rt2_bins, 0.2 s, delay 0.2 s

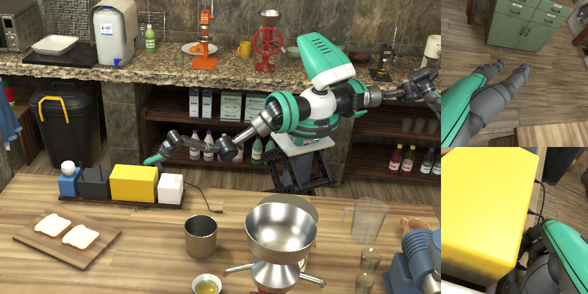R 65 -836 38, 25 -9 -96, -57 -82 -7, 4, tips 18 33 107, 19 58 108, 6 45 62, -10 43 56, -22 42 51. L 500 287 334, 63 -50 -59, -38 -86 34, 48, tips 69 -87 87, 34 -144 97, 5 -157 98, -23 -148 94, -49 -123 83. Base. Camera 1586 -1232 1209, -76 36 -54, 41 91 3

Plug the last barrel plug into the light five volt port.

0 119 132 143 119 127 136 225 127 130 128 128 128 128 128 128 130 128 128 130 128 128 131 128 128 128 128 128 128 128 128 128 128 128 128 128 128 128 128 128 128 128 128 128 128 128 128 128
